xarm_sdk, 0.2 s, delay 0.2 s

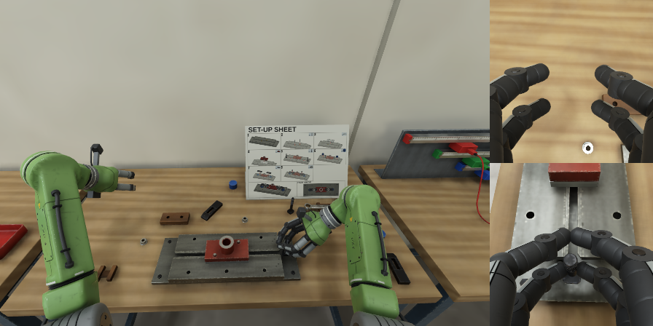R 515 -130 65, -3 70 -71, 100 4 0, 0, tips 18 -7 146, 18 7 146, -18 11 147, -18 -11 147. L 649 372 209, 70 0 -71, 0 -100 0, 40, tips 18 28 147, 18 -28 147, -18 -28 147, -18 28 147. Base. Camera 121 -1 655, 81 -2 -58, -2 -100 0
right.set_servo_cartesian([515.4, -129.6, 65.4, -179.9, -44.6, 92.3])
right.set_gripper_position(0)
right.move_thumb(18.4, -6.8, 145.9)
right.move_index(18.4, 6.6, 145.6)
right.move_middle(-18.4, 11.0, 147.0)
right.move_ring(-18.4, -10.9, 147.2)
left.set_servo_cartesian([649.5, 371.5, 208.5, 179.9, -44.8, 0.2])
left.set_gripper_position(267)
left.move_thumb(18.5, 28.0, 146.9)
left.move_index(18.4, -27.7, 146.8)
left.move_middle(-18.4, -28.0, 146.8)
left.move_ring(-18.4, 28.0, 146.5)
base.move(0.0, 0.0, 0.0)

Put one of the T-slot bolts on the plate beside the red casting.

right.set_servo_cartesian([515.7, -130.0, 57.1, -179.8, -44.7, 92.1])
right.move_thumb(18.4, -5.9, 144.6)
right.move_index(18.4, 4.3, 144.4)
right.move_middle(-18.4, 3.5, 144.6)
right.move_ring(-18.4, -4.3, 144.7)
left.set_servo_cartesian([649.8, 371.4, 208.4, 179.9, -44.8, 0.1])
left.set_gripper_position(273)
left.move_thumb(18.5, 28.2, 147.0)
left.move_index(18.4, -28.4, 147.0)
left.move_middle(-18.4, -28.3, 146.8)
left.move_ring(-18.4, 27.7, 146.8)
base.move(-0.1, 0.0, 0.0)
